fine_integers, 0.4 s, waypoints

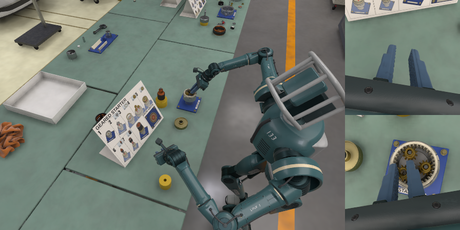R 444 -469 136, 58 10 -81, 16 -99 0, 14. L 590 40 183, 43 -55 -71, -78 -62 1, 21. Base. Camera 474 646 1171, 6 -65 -75, -100 -9 0
44376,-46899,13650,-29313,-2307,-9478,1383,58988,3974,18298,23729,-11360,9602,2145,0,0,0

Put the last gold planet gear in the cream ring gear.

44367,-46810,12566,-29311,-2127,-9612,0,58974,4018,18313,23690,-11314,9673,2145,-5,-28,-3
